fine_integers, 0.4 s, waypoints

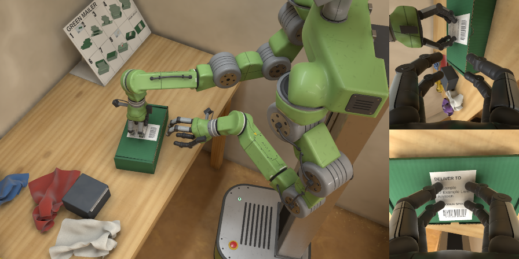R 585 11 911, 3 0 -100, 3 -100 0, 35, tips 19 -25 147, 18 26 147, -18 26 147, -18 -25 147. L 436 62 974, 87 -2 -49, -49 -3 -87, 38, tips 18 27 146, 18 -27 147, -18 -26 146, -18 27 146. Base. Camera 232 900 2113, 10 -61 -79, -98 -19 2
58516,1122,91086,31393,490,471,3527,1883,-2544,14684,1842,2583,14716,-1842,2572,14688,-1842,-2524,14711,43645,6165,97443,-15952,15687,-9611,3761,1817,2710,14647,1842,-2651,14664,-1842,-2639,14619,-1842,2680,14616,0,0,0

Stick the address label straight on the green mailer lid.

58548,1113,90677,31380,489,427,3420,1884,-2547,14681,1842,2529,14728,-1842,2492,14670,-1842,-2529,14710,43698,6169,97360,-15963,15672,-9576,3797,1817,2743,14649,1842,-2684,14671,-1842,-2621,14610,-1842,2739,14589,1,3,1
